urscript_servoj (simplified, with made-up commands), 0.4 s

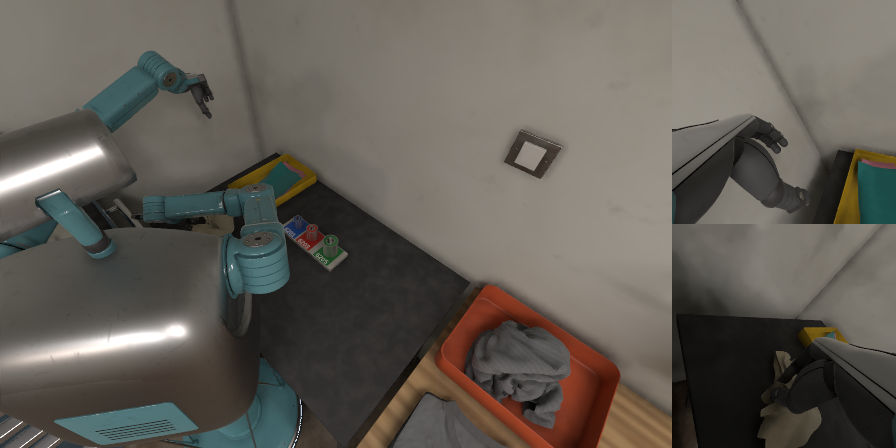R joints 74 -1 -91 88 33 -98 109, 473 58 72, -1 6 -100, 93 -36 -3, 0, tips 16 39 123, 16 55 124, 7 45 63. L joints 112 -11 -82 33 67 -65 54, 689 -69 392, 16 -23 -96, -99 -5 -15, 67, tips 15 -6 124, 22 -88 125, 4 -88 125. Torso joints 305. Base. Camera -279 -326 903, 64 -10 -76, -15 -99 1
right: servoj([1.2959, -0.0113, -1.5847, 1.5406, 0.5760, -1.7161, 1.9061])
right: rq_move(255)
right: set_thumb([0.016, 0.039, 0.123])
right: set_index([0.016, 0.055, 0.124])
right: set_middle([0.007, 0.045, 0.063])
left: servoj([1.9619, -0.1903, -1.4240, 0.5718, 1.1698, -1.1403, 0.9499])
left: rq_move(77)
left: set_thumb([0.015, -0.006, 0.124])
left: set_index([0.022, -0.088, 0.125])
left: set_middle([0.004, -0.088, 0.125])
set_torso([0.305])
set_base([0.000, 0.000, 0.0000])

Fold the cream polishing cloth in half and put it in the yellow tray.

right: servoj([1.2946, -0.0148, -1.5847, 1.5347, 0.5730, -1.7128, 1.9051])
right: set_thumb([0.016, 0.046, 0.121])
right: set_index([0.017, 0.049, 0.122])
left: set_index([0.022, -0.087, 0.125])
left: set_middle([0.004, -0.087, 0.125])
